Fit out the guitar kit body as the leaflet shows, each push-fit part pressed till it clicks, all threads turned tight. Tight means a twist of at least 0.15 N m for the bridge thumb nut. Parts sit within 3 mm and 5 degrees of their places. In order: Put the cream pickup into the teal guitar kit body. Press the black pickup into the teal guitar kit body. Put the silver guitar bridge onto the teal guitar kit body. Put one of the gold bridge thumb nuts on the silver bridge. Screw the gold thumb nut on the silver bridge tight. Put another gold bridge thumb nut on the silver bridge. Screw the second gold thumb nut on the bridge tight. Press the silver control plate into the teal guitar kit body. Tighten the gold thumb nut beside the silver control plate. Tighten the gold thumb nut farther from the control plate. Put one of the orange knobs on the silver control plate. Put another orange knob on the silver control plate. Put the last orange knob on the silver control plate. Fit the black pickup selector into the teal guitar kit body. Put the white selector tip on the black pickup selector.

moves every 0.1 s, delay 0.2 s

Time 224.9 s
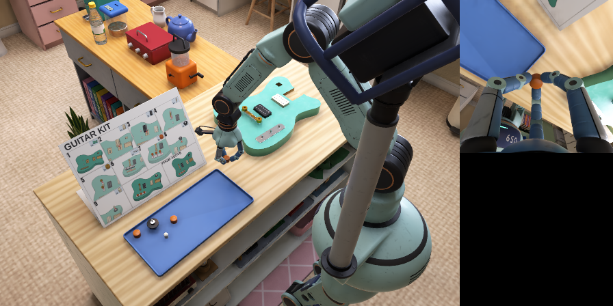C548 R505747473499600500556501583018t500483646i515508646m485508646e551616446

R538497538501495499500
R537497538501495500500
R538498540501495500500
R539498540500495499500
R538498538500495499500
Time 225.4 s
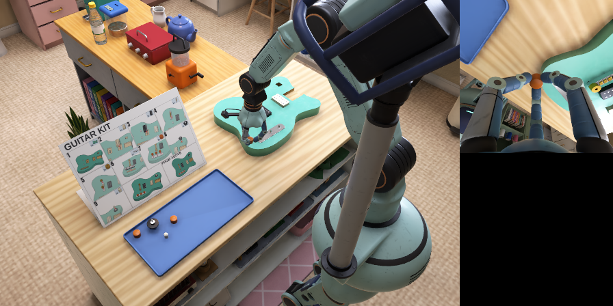C548 R525746494499600500548501588018t500483646i515508646m485508646e562614456

R538498538501494499500
R538500538501494499500
R535505535500495499500
R524512524i493497497m507496497
R511517513501499500500
